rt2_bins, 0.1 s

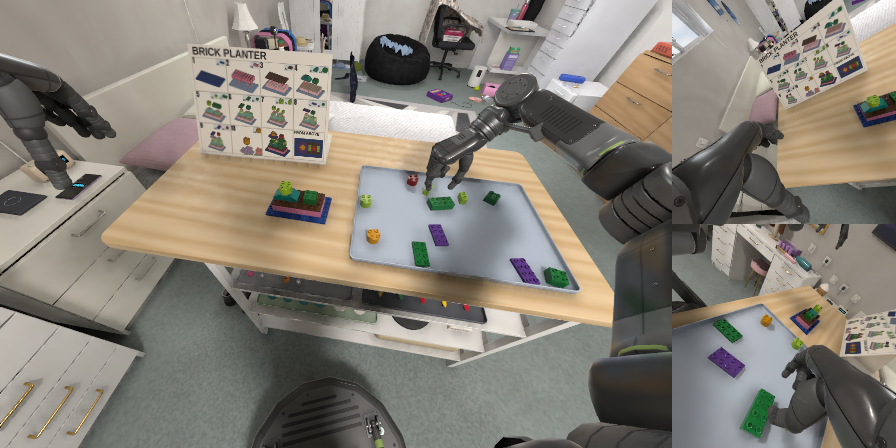R 544 -379 76, -10 1 -100, 5 100 1, 29, tips 15 16 124, 15 77 125, 6 43 74, -10 40 66, -22 40 59. L 497 259 262, 0 0 -100, -100 0 0, 96, tips 15 12 123, 21 -106 124, 4 -106 125, -13 -107 122, -28 -104 102. Base. Head -11 40. Camera 165 -18 447, 62 -15 -77, -20 -98 4

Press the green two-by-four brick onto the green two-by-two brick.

0 127 124 123 128 128 128 177 128 128 128 128 128 128 128 128 128 128 128 128 128 128 128 128 128 128 128 128 128 0 128 128 128 128 128 128 128 128 128 128 128 128 128 128 128 128 128 128 128 128
